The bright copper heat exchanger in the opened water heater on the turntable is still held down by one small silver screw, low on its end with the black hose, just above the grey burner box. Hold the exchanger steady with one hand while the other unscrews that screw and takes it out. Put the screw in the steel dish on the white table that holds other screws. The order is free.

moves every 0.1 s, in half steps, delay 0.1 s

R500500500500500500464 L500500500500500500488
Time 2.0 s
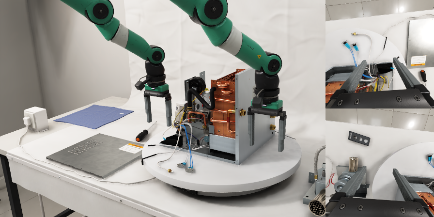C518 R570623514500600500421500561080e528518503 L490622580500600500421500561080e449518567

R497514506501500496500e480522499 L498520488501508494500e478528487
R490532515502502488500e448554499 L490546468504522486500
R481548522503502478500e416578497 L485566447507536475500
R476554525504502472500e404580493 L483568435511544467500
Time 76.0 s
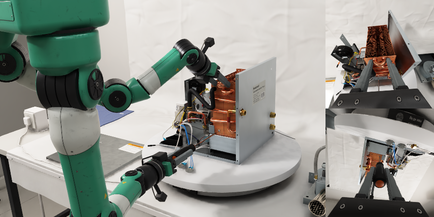C518 R512630534562500579421505561030e456620428 L547587570551558564579500438041e462576518

R500498500591500615500
R500498500591500615500
R500498502588500611500
R500500502564500581500
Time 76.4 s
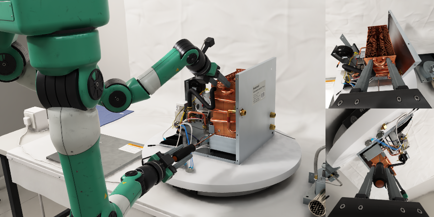C518 R512630534562500579444430544030e456620428 L547587570551558564579500438041e462576518

R500500502536500545500
hold
hold
hold
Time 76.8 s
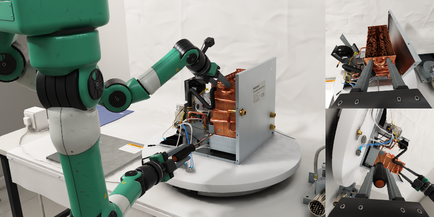C518 R512630534562500579474406520030e456620428 L547587570551558564579500438041e462576518

R500500500500500500500
R504498501
R508498503
R511496506
R511498508
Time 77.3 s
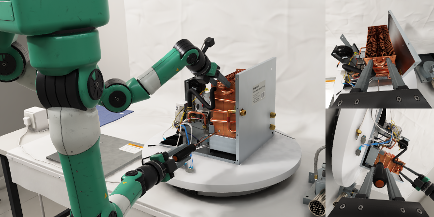C518 R512630534562500579474405520030e456620428 L547587570551558564579500438041e462576518

R509498507
hold
hold
hold
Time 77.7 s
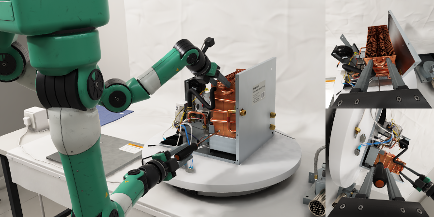C518 R514630535562500579474405520030e457620429 L547587570551558564579500438041e462576518

hold
R501500504
R505500507
R507500509
R507500509
R505500507
